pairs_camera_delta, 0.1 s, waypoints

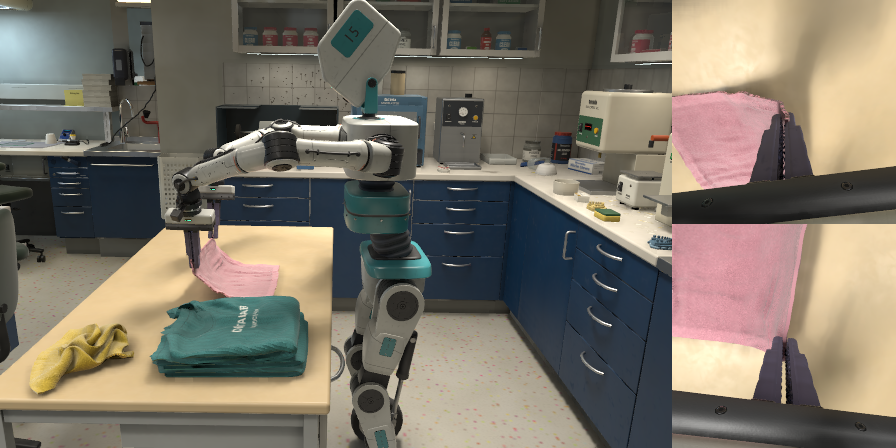R -409 37 1842, -3 100 2, -100 -3 -1, 6. L -409 113 1602, -3 89 46, -100 -3 -1, 3. Base. Camera 1442, 2 -96 -26

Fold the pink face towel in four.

R: position x=-14 y=+6 z=+1 rotation rx=+0.2 ry=-3.5 rz=-1.5 grip=+2 | L: position x=-14 y=+6 z=+2 rotation rx=+0.5 ry=-3.3 rz=-1.8 grip=-3 | base forward=+0 left=+0 turn_left=+0.0
